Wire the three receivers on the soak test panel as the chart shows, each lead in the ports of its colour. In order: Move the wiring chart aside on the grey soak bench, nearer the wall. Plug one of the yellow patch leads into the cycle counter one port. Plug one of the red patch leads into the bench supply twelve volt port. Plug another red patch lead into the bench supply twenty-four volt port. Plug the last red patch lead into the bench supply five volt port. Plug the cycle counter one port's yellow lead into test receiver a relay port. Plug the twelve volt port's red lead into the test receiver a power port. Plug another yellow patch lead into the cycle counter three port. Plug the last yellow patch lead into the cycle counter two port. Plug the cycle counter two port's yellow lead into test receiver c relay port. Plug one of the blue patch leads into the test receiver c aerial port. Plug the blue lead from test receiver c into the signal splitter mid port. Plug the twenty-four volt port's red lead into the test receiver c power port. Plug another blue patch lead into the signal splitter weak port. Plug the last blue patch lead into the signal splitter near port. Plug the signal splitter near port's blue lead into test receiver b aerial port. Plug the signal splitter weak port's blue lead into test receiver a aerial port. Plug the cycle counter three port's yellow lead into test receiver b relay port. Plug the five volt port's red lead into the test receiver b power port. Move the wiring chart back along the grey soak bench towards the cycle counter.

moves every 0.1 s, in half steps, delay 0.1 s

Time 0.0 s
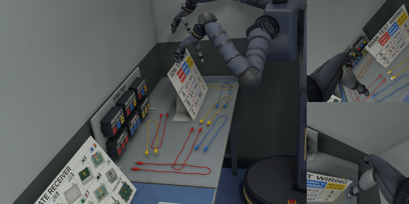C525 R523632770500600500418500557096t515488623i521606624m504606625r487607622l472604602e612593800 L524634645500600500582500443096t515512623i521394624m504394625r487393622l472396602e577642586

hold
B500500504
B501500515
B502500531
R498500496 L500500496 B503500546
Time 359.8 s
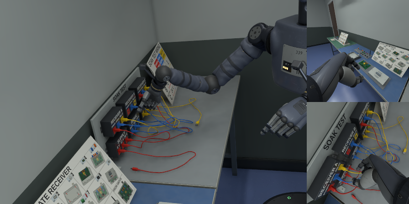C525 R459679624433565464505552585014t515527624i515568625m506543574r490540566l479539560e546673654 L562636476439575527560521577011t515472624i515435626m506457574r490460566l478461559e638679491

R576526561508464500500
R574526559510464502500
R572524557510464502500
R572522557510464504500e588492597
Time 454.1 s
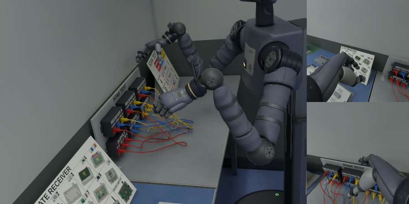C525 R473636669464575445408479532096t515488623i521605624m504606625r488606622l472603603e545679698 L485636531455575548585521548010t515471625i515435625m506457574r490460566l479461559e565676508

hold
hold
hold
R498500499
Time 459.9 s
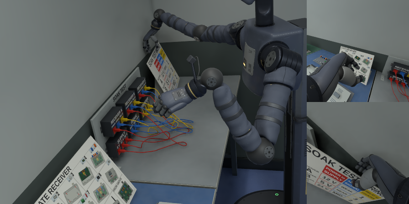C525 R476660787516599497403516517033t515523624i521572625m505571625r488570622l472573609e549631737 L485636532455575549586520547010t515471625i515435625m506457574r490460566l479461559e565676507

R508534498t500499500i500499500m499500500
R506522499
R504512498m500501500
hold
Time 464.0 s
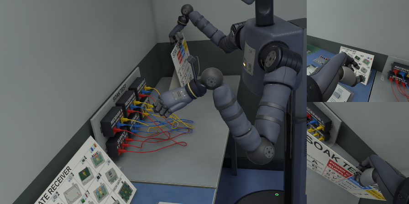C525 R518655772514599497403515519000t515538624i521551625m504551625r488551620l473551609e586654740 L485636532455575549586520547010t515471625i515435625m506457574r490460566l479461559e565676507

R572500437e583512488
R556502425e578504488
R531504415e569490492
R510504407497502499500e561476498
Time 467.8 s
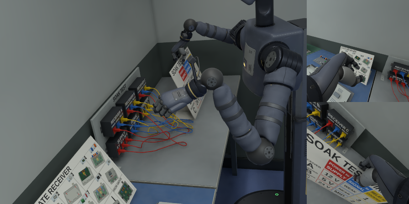C525 R515668735515599495405516526001t515536624i521553625m504552625r487553621l473553609e604648742 L485636532455575549586520547010t515471625i515435625m506457574r490460566l479461559e565676507

Rt500489501i500514500m500513500r500513501l500514500
Rt500492501m500513500r500510501l500515500
Rr500509501l500513499
Ri499503500l500505499
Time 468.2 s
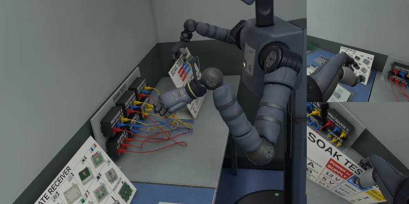C525 R516668735516599495405516526017t515529624i522562625m504561625r487562621l473562610e604648742 L485636532455575549586520547010t515471625i515435625m506457574r490460566l479461559e565676507

hold
hold
R500498500t500497500i500503500m500503500r500503500l500502501
R498488501t500495500i500505500m500505500r500505500l500505501
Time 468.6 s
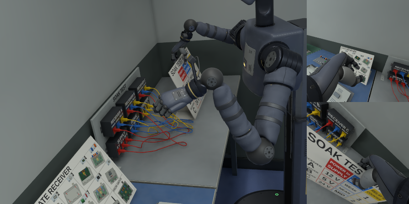C525 R516668735515599495405516527026t515526625i521568625m504567625r487568622l473570609e604648742 L485636532455575549586521547010t515471625i515435625m506457574r490460566l479461559e565676507

R495476503
R490464502e485478511
R490454502e479472512
R493444503e475474512
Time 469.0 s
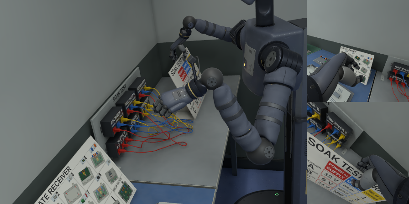C525 R514662735515599495405516526035t515522625i521572625m504572625r487573622l473575610e602646743 L485636532455575549586520547010t515471625i515435625m506457574r490460566l479461559e565676507

R496442502e476474511
R498460501
hold
hold
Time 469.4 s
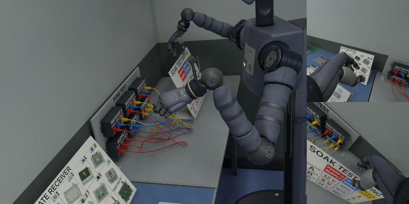C525 R513653736515599495405516527036t515522625i521572625m504572625r487573622l473575610e598641745 L485636532455575549586521547010t515471625i515435625m506457574r490460566l479461559e565676507

hold
hold
R499480498t500497500i500503500m500503500r500503500l499503500
R502458499t500493500i500507500m500507500r500507500l499507500
R506436499
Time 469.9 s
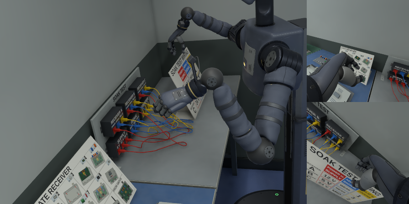C525 R513650736515599495405516526039t515520625i521574625m504574625r487574622l473577610e597640746 L485636532455575549586521547010t515471625i515435625m506457574r490460566l479461559e565676507

R514426498
R529424495
R543430493
R551438491
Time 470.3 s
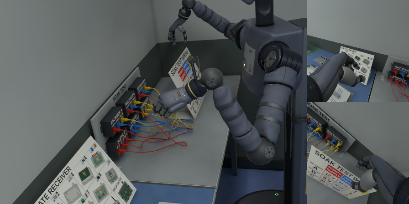C525 R518635735515599495405516527049t515515625i521579625m504579625r487580622l472582610e592636747 L485636532455575549586520547010t515471625i515435625m506457574r490460566l479461559e565676507

R553446491e506482504
R549454491e525468506
R543462493e533460504
R527474496e523472502
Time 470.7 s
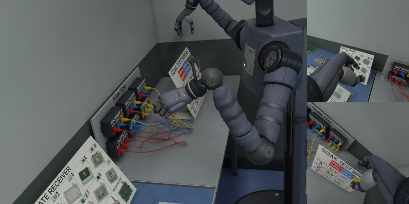C525 R529624733515599496405516527049t515515625i521579625m504579625r487580622l472582610e594632748 L485636532455575549586520547010t515471625i515435625m506457574r490460566l479461559e565676507

R510488498e507488501
Re503498501
hold
hold
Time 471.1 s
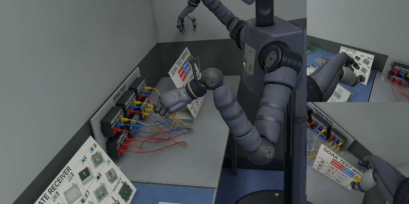C525 R531622733515599496405516527049t515515625i521579625m504579625r487580622l472582610e597629748 L485636532455575549586520547010t515471625i515435625m506457574r490460566l479461559e565676507

hold
R502500499
hold
hold
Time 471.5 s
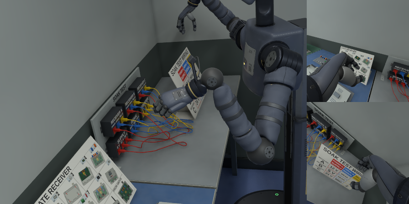C525 R531622733515599495405516527049t515515625i521579625m504579625r487580622l472582610e597628748 L485636532455575549586521547010t515471625i515435625m506457574r490460566l479461559e565676507

hold
hold
hold
hold
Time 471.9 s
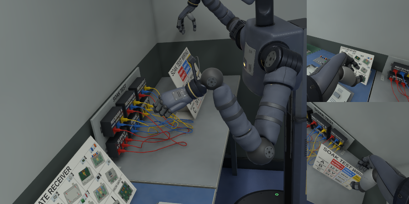C525 R531622733515599495405516527049t515515625i521579625m504579625r487580622l472582610e597628748 L485636532455575549586521547010t515471625i515435625m506457574r490460566l479461559e565676507

hold
hold
hold
hold
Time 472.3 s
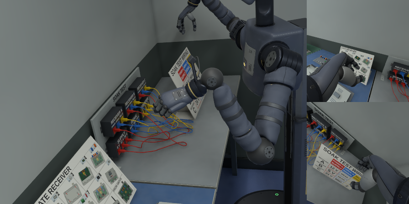C525 R531622733515599495405516527049t515515625i521579625m504579625r487580622l472582610e597628748 L485636532455575549586521547010t515471625i515435625m506457574r490460566l479461559e565676507

done
